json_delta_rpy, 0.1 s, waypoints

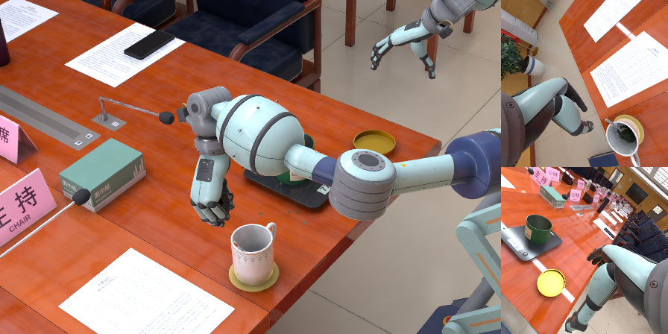R 465 -73 965, -1 0 -100, 97 26 -1, 96, tips 15 -21 117, 21 115 119, 4 116 120, -13 115 117. L 469 572 990, -18 -35 -92, 19 -93 32, 12, tips 15 -28 124, 16 -66 125, 6 -43 74, -10 -40 66. Camera -331 1417 2041, 51 -59 -63, -78 -62 -5

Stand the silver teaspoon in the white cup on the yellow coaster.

{"right": {"position": {"x": 0.1, "y": -0.3, "z": 0.5}, "thumb": {"thumb_x": -0.3, "thumb_y": -0.8, "thumb_z": 0.1}, "index": {"index_x": -0.1, "index_y": 0.4, "index_z": 0.1}, "ring": {"ring_x": 0.1, "ring_y": -0.8, "ring_z": 0.6}}, "left": {"position": {"x": -0.3, "y": 6.5, "z": 29.1}, "rotation": {"roll": 0.1, "pitch": 0.1, "yaw": -0.1}, "grip": 0.12, "thumb": {"thumb_x": 0.1, "thumb_y": -0.1, "thumb_z": 0.0}, "index": {"index_x": -0.1, "index_y": 0.2, "index_z": -0.1}, "middle": {"middle_x": -0.1, "middle_y": -0.1, "middle_z": 0.2}, "ring": {"ring_x": 0.0, "ring_y": 0.0, "ring_z": 0.1}}}
